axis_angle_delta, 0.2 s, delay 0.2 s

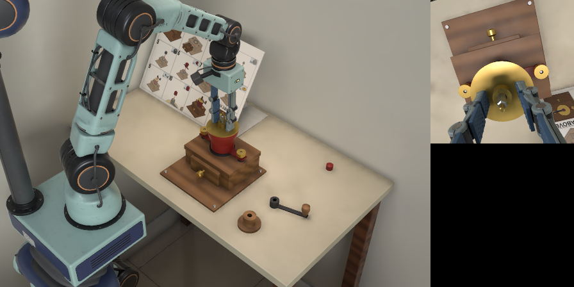R 463 -16 182, 0 0 -100, -1 100 0, 42. Base. Camera -498 -915 1240, 54 52 -66, 70 -72 0

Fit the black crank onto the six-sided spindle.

position: 0.0 -0.2 4.6
